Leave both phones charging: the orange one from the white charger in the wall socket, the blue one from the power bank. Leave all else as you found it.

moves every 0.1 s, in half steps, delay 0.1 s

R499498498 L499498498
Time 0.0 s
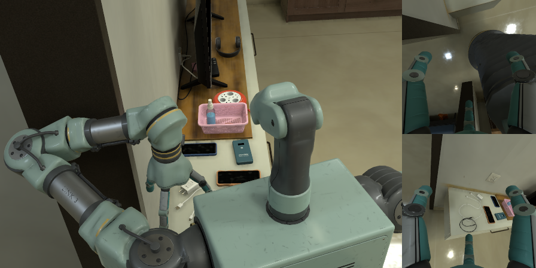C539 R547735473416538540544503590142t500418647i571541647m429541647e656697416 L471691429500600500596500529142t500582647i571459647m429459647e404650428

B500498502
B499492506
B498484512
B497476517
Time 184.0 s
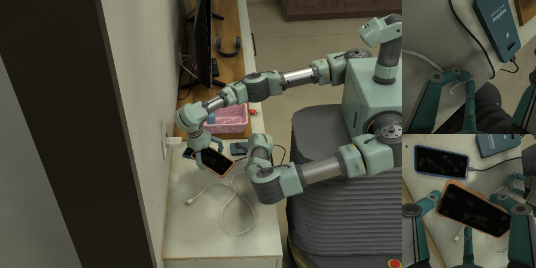C539 R485790580522595523570501428097t500435647i545526647m454524647e534730601 L534816588502588547504453588070t500612626i509499637m492498634e534744493

L500498500
hold
hold
hold
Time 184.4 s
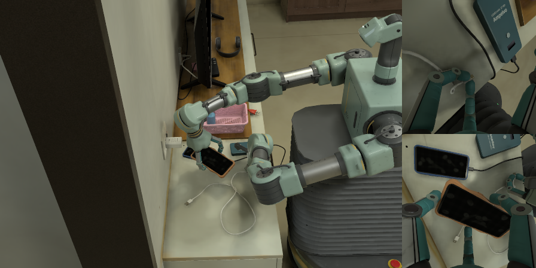C539 R485790580522595523570501428097t500435647i545525647m454524647e534730601 L534816588502588547504453588070t500612626i509499637m492498634e534745493

hold
hold
Li511493501m488493503
Li514489506m483489509
Li516487508m484488509
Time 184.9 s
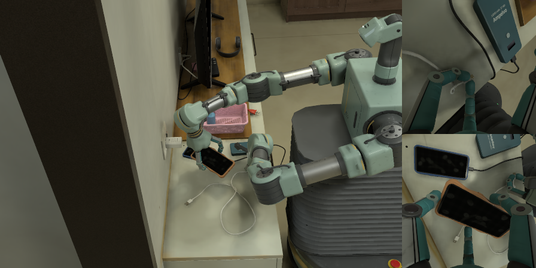C539 R485790580522595523570501428097t500435647i545526647m454524647e534730601 L534816588502588547504453588072t500612626i510498637m491497634e534745493

Li507493506m494494506
Li498499504m504500504
Li492503502m509504502
L502502499i490504502m510504502
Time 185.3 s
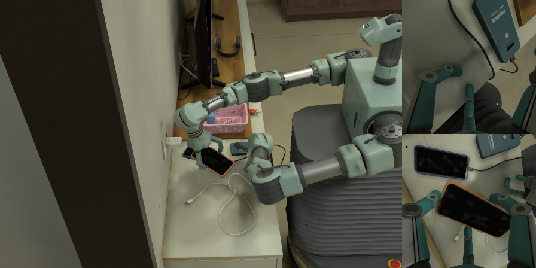C539 R485790580522595523570501428097t500435647i545526647m454524647e534730601 L534815588502588547504453588090t500612626i520490643m479489642e534744493

Li490503501m510504501
Li495500502m506501502
Li502497502m499498502
Li510493501m491494501
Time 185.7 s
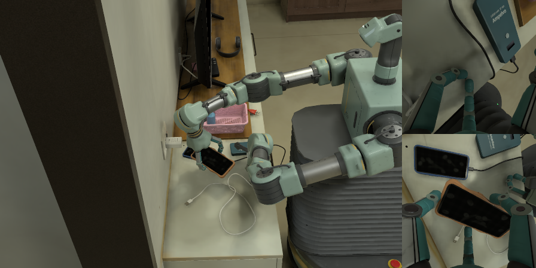C539 R485790580522595523570501428097t500435647i545526647m454524647e534730601 L534816588502588547504453588074t500612626i510495645m490494644e534744493

hold
hold
R511494524 L501478496
R519496549 L498458488500496500500
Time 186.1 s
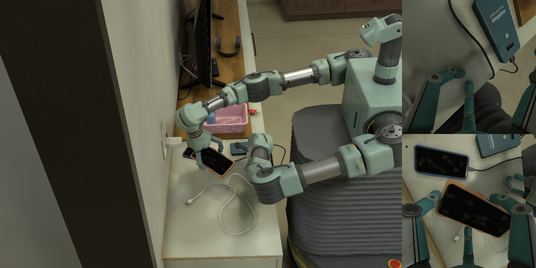C539 R485790580522595523570501428097t500435647i545526647m454524647e534730601 L534816588502588547504453588082t500612626i516492644m485492644e534744493

R519496578 L489450457500488500500i500501500m499500500
R516496589 L482458426500478500500i498502500m501501500e505470425
R510494583 L475470401500472500500i497502501m502501501
R507496567 L473480397500470500500
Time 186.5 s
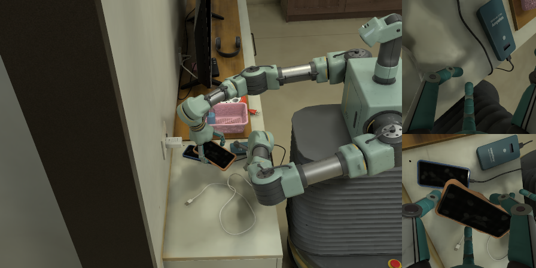C539 R487790591522595523570501428097t500435648i545526647m454524647e534731616 L532809582499588547498453588086t500612626i518490645m482490645e534740486

R504496541 L478486413500474500500i499500501
L482488434500480500500
L490492461
hold
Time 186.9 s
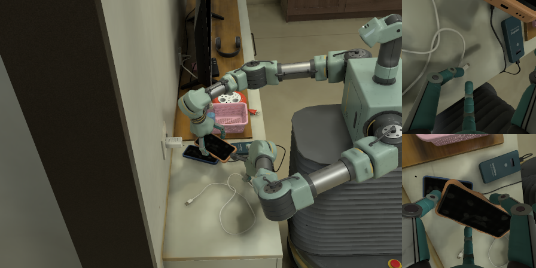C539 R488790600522595523570501428097t500435648i545526647m454524647e535732625 L528806566491588547484453587084t500612626i517491647m483490646e537738471

hold
hold
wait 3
R501494498
hold
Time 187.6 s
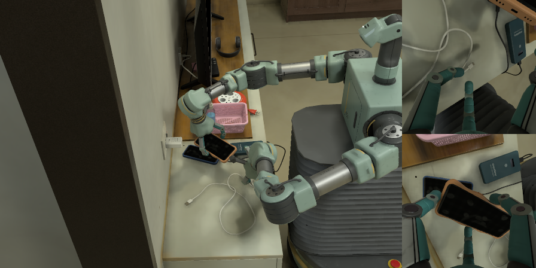C539 R488790600522595523570501428097t500435648i545526647m454524647e535732624 L527806564490588546482453586084t500612626i517491647m483490646e538737469

hold
hold
L502502508492502500500
L503506516484506501500
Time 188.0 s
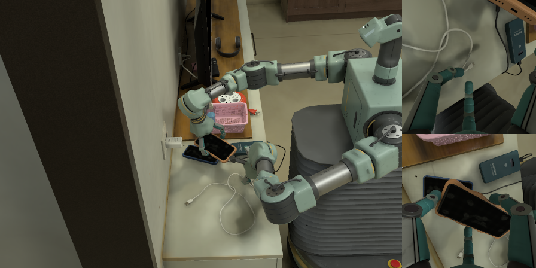C539 R488790600522595523570501428097t500435648i545526647m454524647e535732624 L527806564490588546482453586084t500612626i517491647m483490646e538737469

L501512525474508504500
L500516527468510505500
L499520525470510505500
L502526520478508504500
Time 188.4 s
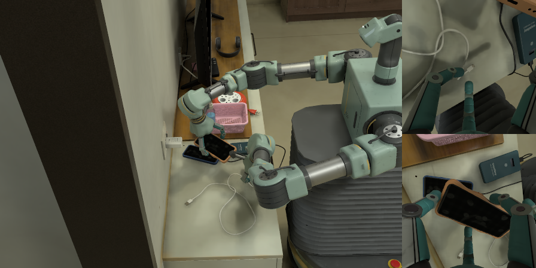C539 R488790600522595523570501428097t500435648i545526647m454524647e535732624 L527809567491594532488467593084t500612626i517490647m483490646e534734479

L501528510486504502500
L501528504
L502518499
hold
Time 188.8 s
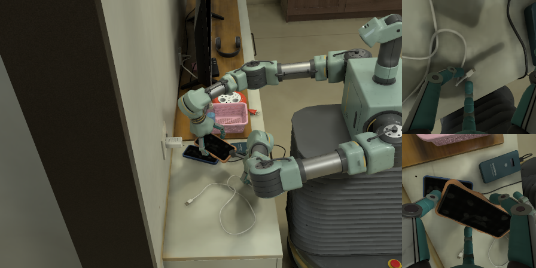C539 R488790600522595523570501428097t500435648i545526647m454524647e535732624 L527814569490596525491475596084t500612626i517491647m483490646e532733488

hold
hold
hold
Li488506498m511506499
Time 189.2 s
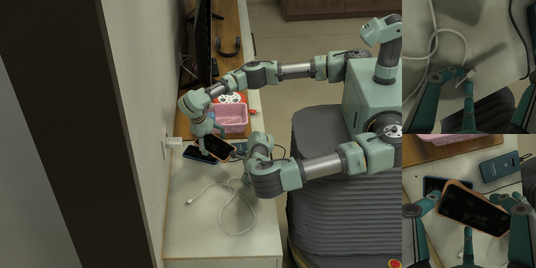C539 R488790600522595523570501428097t500435648i545526647m454524647e535732624 L527815569490596525491475596084t500612626i517491646m483490646e532734489

hold
Li489506498m511507498
Lm507504498
Li491504496m511505495
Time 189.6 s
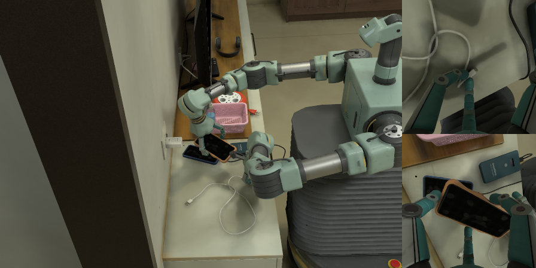C539 R488790600522595523570501428097t500435648i545526647m454524647e535732624 L527815569490596525491475596071t500612626i508496646m491496646e532734489

Li487505494m515506493
Li483505492m517506491
Li481503491m519505489
Li478501488m522503487
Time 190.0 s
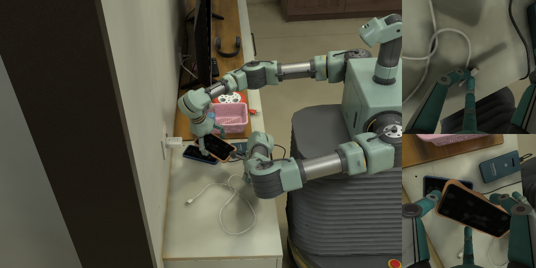C539 R488790600522595523570501428097t500435648i545526647m454524647e535732624 L527815569490596525491474596068t500612626i507500646m492499646e532734489

Li478499487m523500487
hold
hold
hold
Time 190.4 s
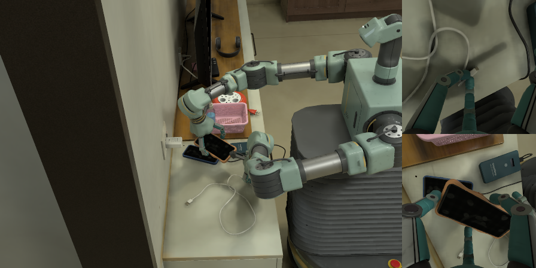C539 R488790600522595523570501428097t500435648i545526647m454524647e535732624 L527815569490596525491474596068t500612626i507498646m493498646e532734488

R503502503493506498500 L500484500i495500497m505500496
R504508507488510495500 L500468500i492500495m508501494
R503514511484514494500 L498450494501492504500i489500493m510501493
R505516509482514495500 L497440489502484506500i486500491m514502491
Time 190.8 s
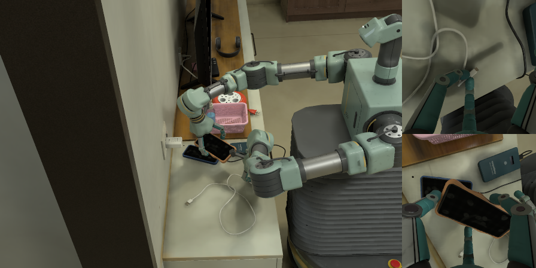C539 R488791600525595518567497426097t500435648i545526647m454524647e535732625 L527812569490596525491474596069t500612626i507498645m492497645e532733488

R505516509480516496500 L492430479503474510500i483500491m518503490
R505516509480514496500 L484420475503468511500i481501490m519503490
R505516511480516496500 L477418478504462513500
R505516511482514495500 L467424487504462513500
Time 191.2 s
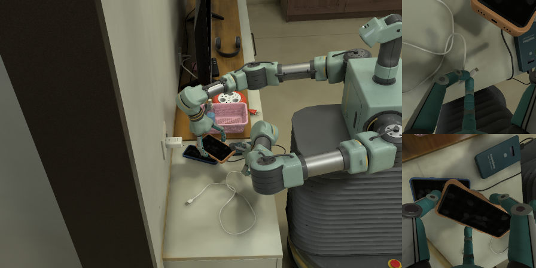C539 R489795602528596504560486421097t500435648i545526647m454524647e536735628 L524799566481595524477472593069t500612626i507497644m493497645e532726485

R503514511482514495500 L447442505502464512500e496462514
R505514509484512496500 L434460522501468510500e493476533
R503508503489508497500 L439482533500478508500e492492544
L454494535501488504500e495502539
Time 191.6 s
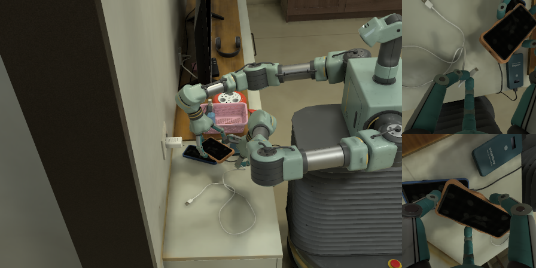C539 R489798603531595492552476418097t500435648i545526647m454524647e537738631 L515790567469593520460468586069t500612626i507497645m493497645e531719486

L476500524
hold
L499498502501500502500
hold
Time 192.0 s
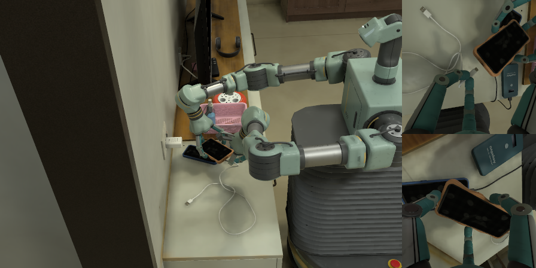C539 R489799603531594490552474418097t500435648i545526647m454524647e537739631 L510790571468593519457468584069t500612626i507497645m493497645e530718491

hold
hold
L501498504499500504500
L500500508500500506500
L499500511498502509500
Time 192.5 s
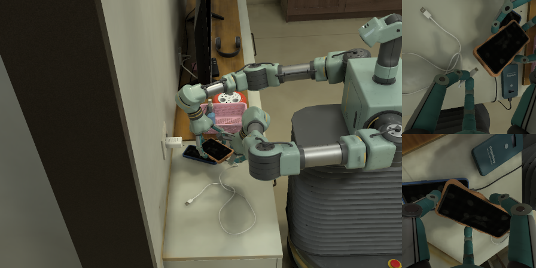C539 R489799603531594490552474418097t500435648i545526647m454524647e537739631 L510790571467592519457467584069t500612626i507497645m493497645e530718491

L497502511498502509500
L497502509499502511500
L497502509501500510500
L500500506500500506500
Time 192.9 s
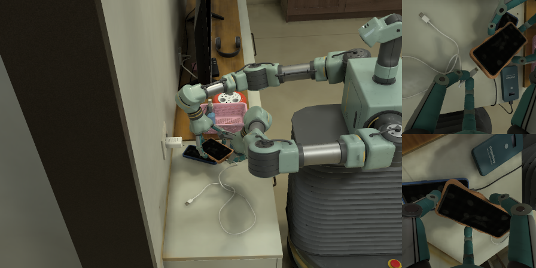C539 R489799603531594490552474418097t500435648i545526647m454524647e537739631 L509791573462591519460466585069t500612626i507497645m493497645e530719494

hold
hold
hold
L499498502
